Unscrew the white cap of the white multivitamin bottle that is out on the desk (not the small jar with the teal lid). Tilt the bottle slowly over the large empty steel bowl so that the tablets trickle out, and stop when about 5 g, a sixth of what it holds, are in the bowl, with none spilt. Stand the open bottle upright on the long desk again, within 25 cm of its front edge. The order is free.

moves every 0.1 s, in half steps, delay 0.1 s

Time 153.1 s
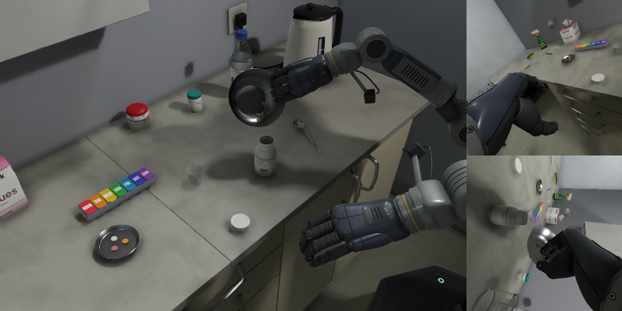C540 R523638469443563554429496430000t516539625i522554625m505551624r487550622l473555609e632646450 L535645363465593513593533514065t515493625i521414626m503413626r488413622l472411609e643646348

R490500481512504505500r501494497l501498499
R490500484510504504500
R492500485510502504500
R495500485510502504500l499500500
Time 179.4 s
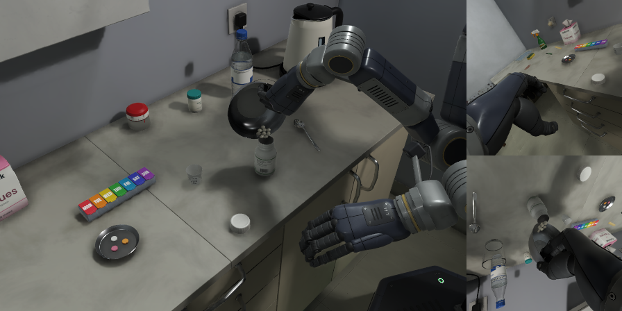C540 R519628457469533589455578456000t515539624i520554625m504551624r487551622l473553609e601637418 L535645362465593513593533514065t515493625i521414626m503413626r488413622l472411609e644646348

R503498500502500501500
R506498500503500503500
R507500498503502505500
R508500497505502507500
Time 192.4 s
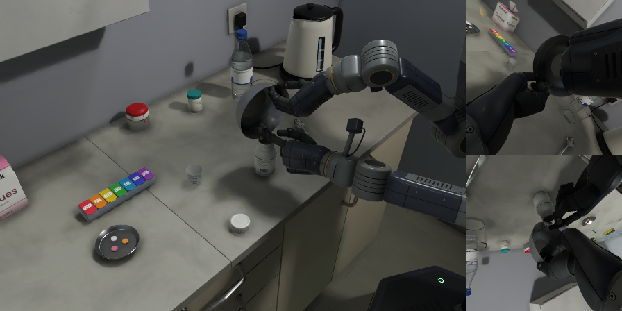C540 R522628458433510574461579453000t515539624i520554625m504551624r487551621l473553609e622646441 L529652448491524597600500509000t533422594i529390621m505460564r490462558l478463555e625641359

R508498499r500499500l499499500
R508498499
R507496501 L502498501
hold
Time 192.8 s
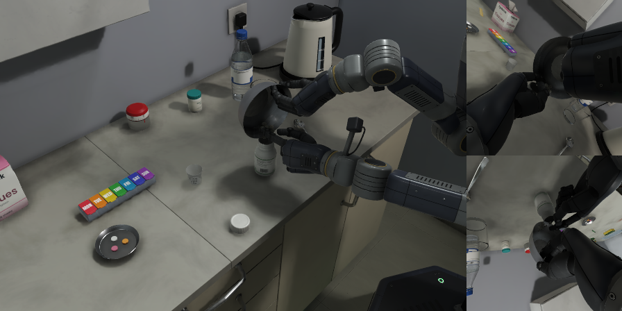C540 R523628459433510574461579453000t515539624i520554625m504551624r487551622l472553609e623646442 L529652449491524597600500509000t533422594i529390621m505460564r490462558l478463555e625641359

Rm500497498l500497499
hold
hold
hold
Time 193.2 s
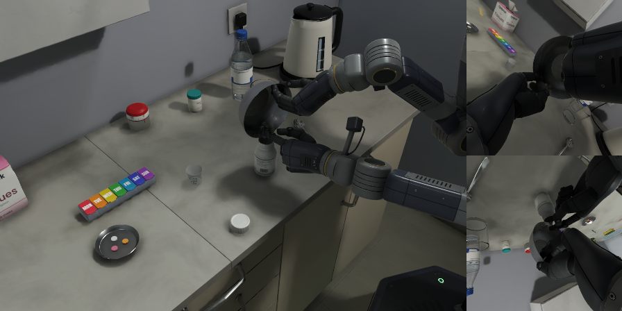C540 R523627459433510574461579453000t515539624i520554625m503551624r487551622l472552609e623646443 L529652449491524597600500509000t533422594i529390621m505460564r490462558l478463555e625641359

L501500498
L501504498
L500508497
L501508496
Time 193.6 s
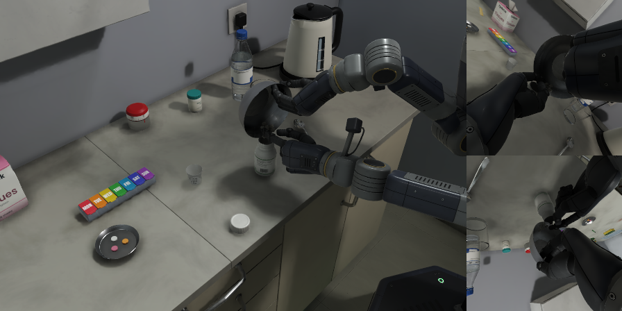C540 R523627459433510574461579453000t515539624i520554625m503551623r487551622l472552609e623646443 L529653449491524597600500509000t533422594i529390621m505460564r490462558l478463555e625641359

L502506494
L504506493
L506504490
L509502489
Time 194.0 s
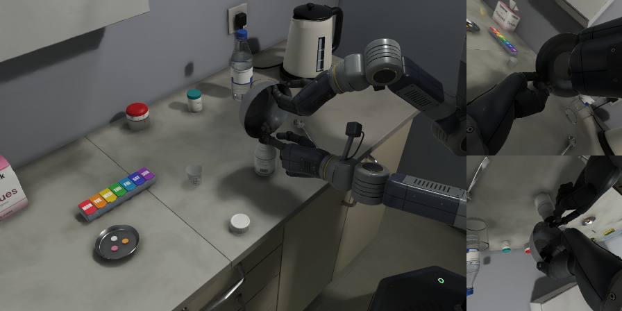C540 R523628459433510574461579453000t515539624i520554625m503551624r487551622l472552609e623646443 L529655448491524597600500509000t533422594i530390621m505460564r490462558l478463555e625641359

L509500489i499500500
L508498491
L507498492
L505498494
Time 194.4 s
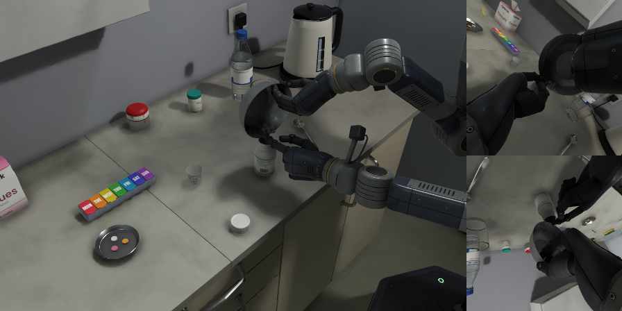C540 R523627459433510574461579453000t515539624i520554625m503551623r487551622l472552609e623646443 L530655446491524597600500509000t533422594i529390621m505460564r490462558l478463555e627642358

L504496495
hold
L504498498
hold
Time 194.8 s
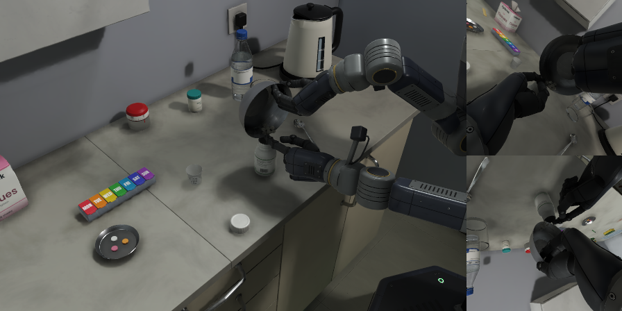C540 R523627459433510574461579453000t515539624i520554625m503551623r487551622l472552609e623646443 L530655445491524597600500509000t533422594i529390621m505460564r490462558l478463555e627642357

hold
hold
L502496494
R501500498497500500500 L503496487
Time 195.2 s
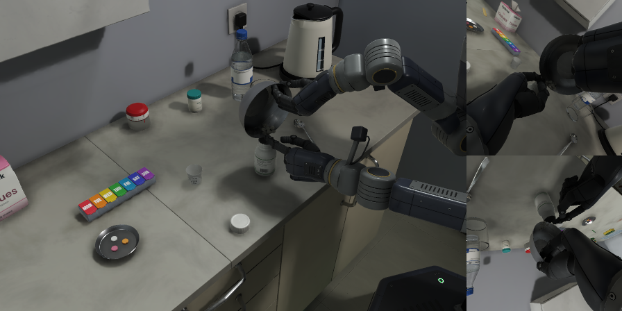C540 R523627459433510574461579453000t515539624i520554625m503551623r487551622l472552609e623646443 L531655445491524597600500509000t533422594i529390621m505460564r490462558l478463555e628642357

R500500500496502499500m501498499r501498499l501498500 L504496474
R499498502493502499500 L505492464
R497498500492502501500 L506490450
R494500500490504499500 L510488440
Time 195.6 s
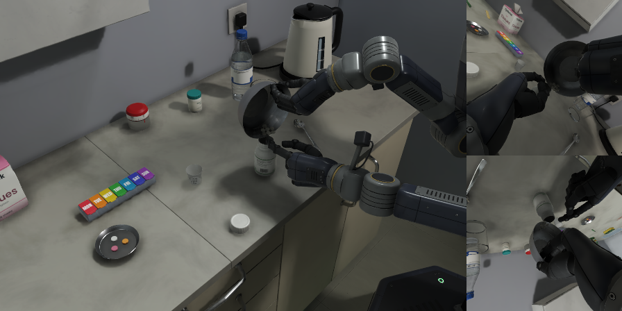C540 R523628459434514574461578450000t515539624i520554625m504551624r487551622l473552609e622646441 L531654439491524597600500509000t533422594i529390621m505460564r490462558l478463555e630643355

R493500502487506497500 L512490431
R493500502484506497500 L515488425
R495502503483508498500e478494470 L516486424
R496502507482510500500m500497499r500499500l501497499 L519486424
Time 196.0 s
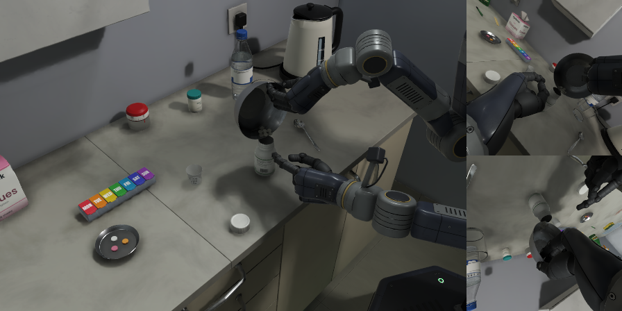C540 R521629460438523575460573445000t515539624i520554625m504551624r488551622l473552609e618645436 L533652424491524597600500510000t533422594i529390621m505460564r490462558l478463555e637645350

R499502507482510500500 L519488424
R501504508482510500500 L520488425
R501504508482508500500 L520486425
R499504510483510498500 L523486425
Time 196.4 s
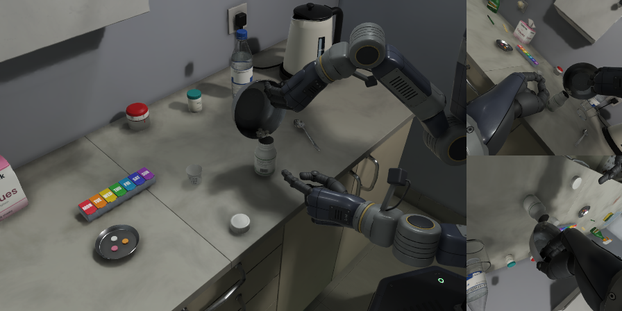C540 R520630462443534575456565438000t515539624i520554625m504551624r487551622l473551609e614644432 L537649407491524597600500510000t533422595i529390621m505460564r490462558l478463555e644646347

R499502510482510500500 L523488425
R501502508482510500500 L522488426
R503502508481510497500 L519488432
R503504508483510496500 L518490439
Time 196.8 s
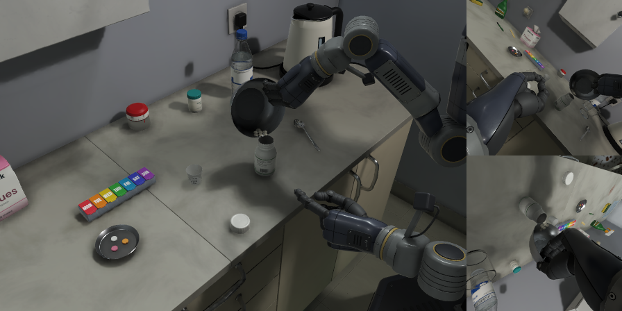C540 R520632464449545574452557433000t515539624i520554625m504551624r487550622l473551609e610643429 L542646391491524597600500510000t533422595i529390621m505460564r490462558l478463555e650646346

R502504510483510496500 L515492449
R503504508481510497500 L512492462
R505504510481512497500 L508494475
R505502510483510496500 L507496485
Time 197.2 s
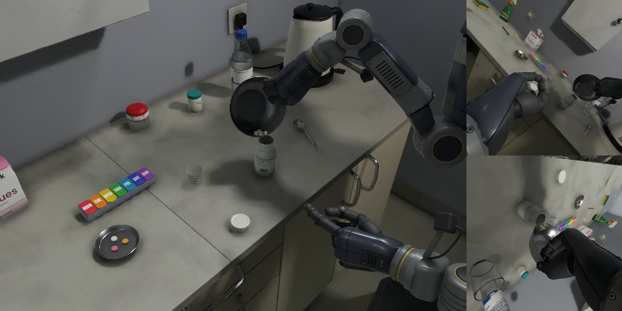C540 R521633466457556571448549430000t515539624i520554625m504551624r487550622l473551609e604641426 L544645381491524597600500509000t533422595i529390621m505460564r490462558l478463555e651646347

R505502510483510496500e473484482 L504498493
R505504510483510496500
R503504508481510497500
R505504510481510497500
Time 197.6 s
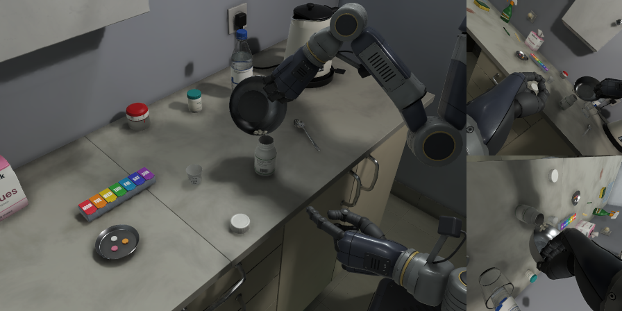C540 R522635468464567565444541428000t515539624i520554625m504551624r487550622l473551609e599638423 L545645379491524597600500509000t533422594i529390621m505460564r490462558l478463555e651646347

R506504508481510497500
R508502507483510496500
R506502505483510496500
R506504505481510497500
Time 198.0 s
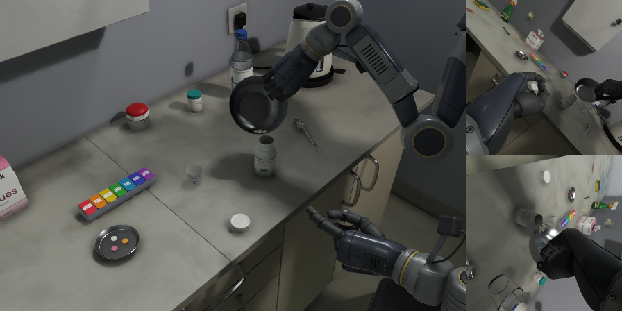C540 R523636469471576558440533427000t515539624i520554625m504551624r487550622l473551609e594635422 L545645379491524597600500509000t533422595i529390621m505460564r490462558l478463555e651646347

R508504507481508497500
R506502508481508497500
R506502508484508497500
R506502505486508498500
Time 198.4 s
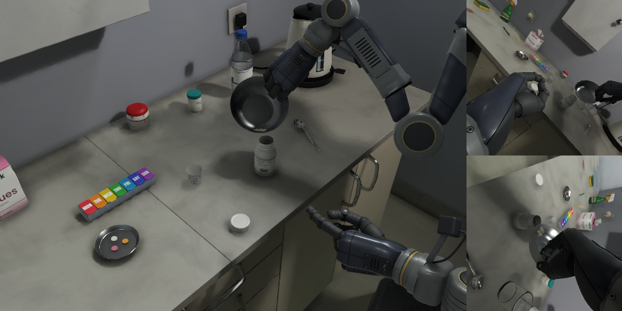C540 R524638470477585548436524427000t515539624i520554625m504551624r487550622l473551609e589633421 L545645379491524597600500509000t533422595i529390621m505460564r490462558l478463555e651646347

R506502502486508498500
R505502504489506498500e483488496
R505500504491504498500
R504500501493504499500
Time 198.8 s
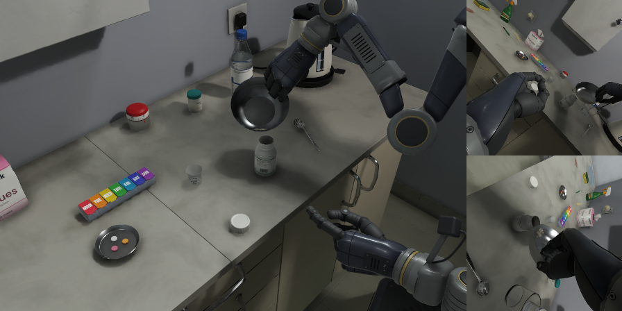C540 R525639471481589541433519428000t515539624i520554625m504551624r487550622l473551609e585630421 L545645379491524597600500509000t533422595i529390621m505460564r490462558l478463555e651646347

R503500503
R502500501497502500500
R503498500
hold
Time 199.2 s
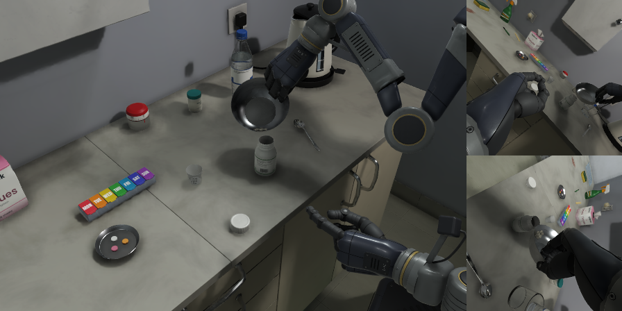C540 R525639471482591539431517429000t515539624i520554625m504551624r487550622l473551609e584630421 L545645379491524597600500509000t533422595i529390621m505460564r490462558l478463555e651646347

hold
hold
hold
hold
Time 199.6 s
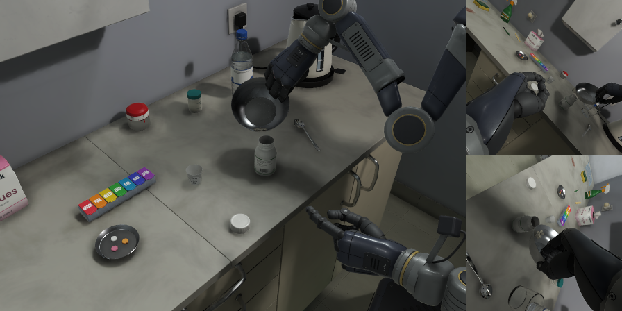C540 R525639471482591539431517429000t515539624i520554625m504551624r487550622l473551609e584630421 L545645379491524597600500509000t533422595i529390621m505460564r490462558l478463555e651646347

hold
hold
R499500502499500502500
R493500505497502503500
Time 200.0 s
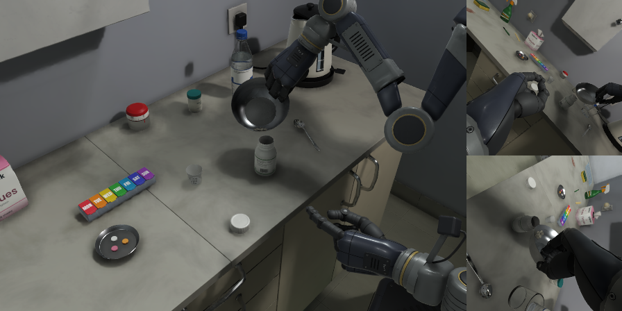C540 R525639471482591539431517429000t515539624i520554625m504551624r487550622l473551609e584630421 L545645379491524597600500509000t533422595i529390621m505460564r490462558l478463555e651646347

R486500507495506503500
R481502510493510505500
R477504512489514506500
R473504513486516509500
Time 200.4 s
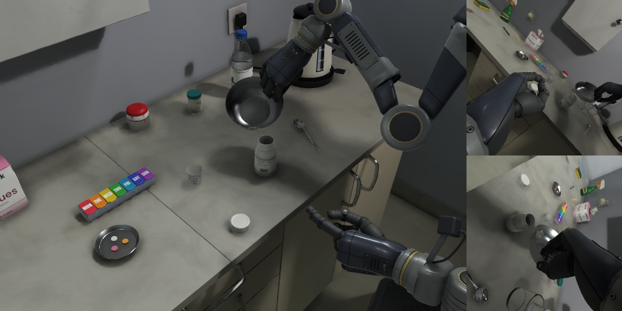C540 R521640473482592535427512433000t515539624i520554625m504551624r487550622l473551609e582628422 L545645379491524597600500509000t533422595i529390621m505460564r490462558l478463555e651646347

R471502512486518509500t497520492m500498499r501497499l499497499
R474502512486518509500
R475504513485518511500
R477504512485518511500
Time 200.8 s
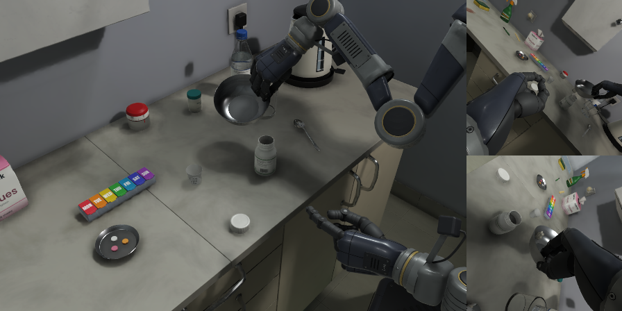C540 R515641475480594528418500442000t515539624i520554625m504551624r488549621l472550609e579626422 L545645379491524597600500509000t533422595i529390621m505460564r490462558l478463555e651646347

R478504510488518511500e491488492
R478506510488518511500
R478508510485518511500
R479510509486518509500
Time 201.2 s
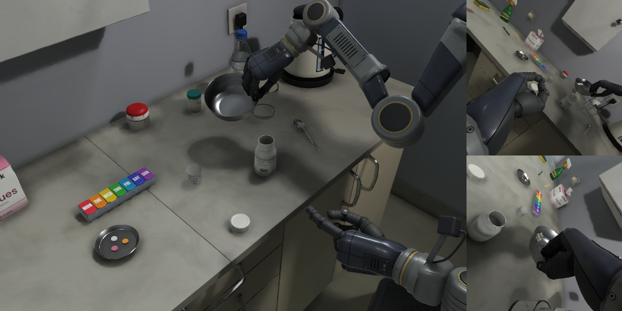C540 R509643477476595521412488455000t515539624i520554625m504551624r488548621l472550609e577624420 L545645379491524597600500509000t533422595i529390621m505460564r490462558l478463555e651646347

R481512510486518509500i500488495m500499499r500499499l501498499
R482514508485518511500
R484516510486518509500
R485518508486518509500
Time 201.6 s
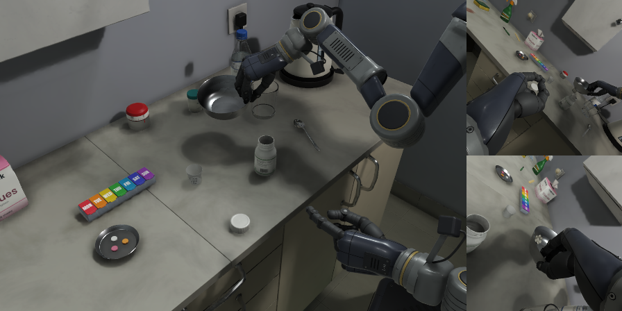C540 R504646479472595514408477469000t516539624i521554626m504551624r488549621l473550609e576623420 L545645379491524597600500509000t533422595i529390621m505460564r490462558l478463555e651646347

R486522507486518509500
R489526506488518511500r499500500l501498499
R492528506487518512500e508500488
R493532505486518509500
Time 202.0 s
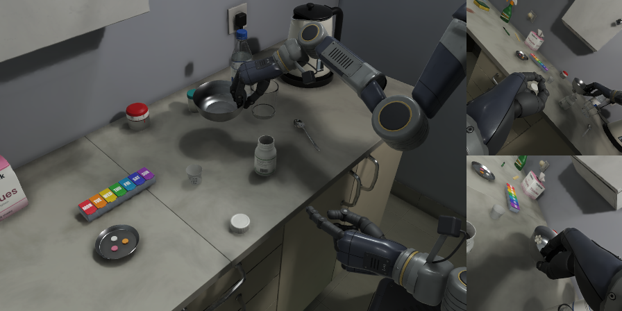C540 R501652481467594508406468485000t516539624i521554626m504551623r488549621l473550609e578623419 L545645379491524597600500509000t533422595i529390621m505460564r490462558l478463555e651646347

R495538503488516508500
R499542502492512506500
R500536500496506505500
R503528500499502502500
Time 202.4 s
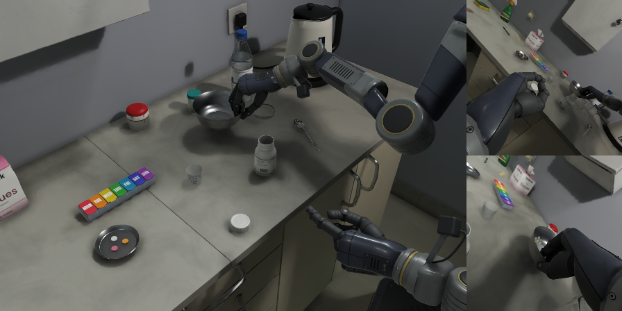C540 R499661481463593504407463498000t516539624i521554626m504551623r487549621l473550609e580624417 L545645379491524597600500509000t533422594i529390621m505460564r490462558l478463555e651646347

R503520500
R501512498
R501506498e498498499
R503504500e496496499
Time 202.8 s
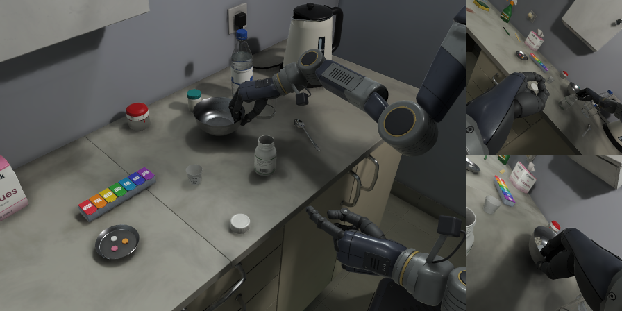C540 R499665482463593504407463498000t516539624i521554626m504551623r487549621l473550609e581626418 L545645379491524597600500509000t533422595i529390621m505460564r490462558l478463555e651646347

hold
hold
hold
hold
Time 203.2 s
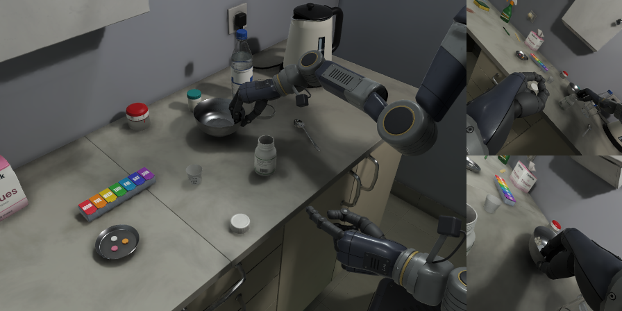C540 R499666482463593504407463498000t516539624i521555626m504551623r487549621l473550609e581626418 L545645379491524597600500509000t533422595i529390621m505460564r490462558l478463555e651646347

hold
hold
hold
Rt496520492r501498500
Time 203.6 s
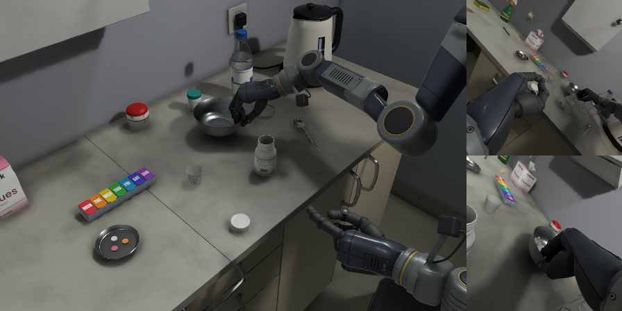C540 R499666482463593504407463498000t516539624i521555626m504551623r487549621l473550609e581626418 L545645379491524597600500509000t533422595i529390621m505460564r490462558l478463555e651646347

hold
hold
R501500498
R501502498498500499500
R502506501498500496500m500500501
